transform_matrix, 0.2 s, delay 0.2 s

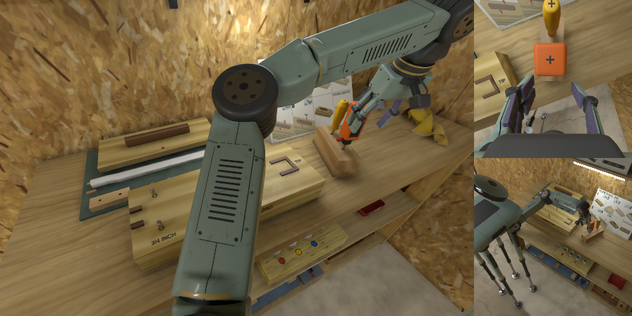R 510 -539 197, 23 -9 -97, -37 -93 0, 66. Base. Camera 233 -35 477, 68 -32 -66, -42 -91 0
matrix: 0.902 -0.368 0.225 0.510 -0.357 -0.930 -0.092 -0.539 0.243 0.002 -0.970 0.197; gripper: 0.066
base: 0.000 0.000 0.000

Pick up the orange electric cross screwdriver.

matrix: 0.902 -0.368 0.227 0.550 -0.356 -0.930 -0.093 -0.552 0.246 0.003 -0.969 0.161
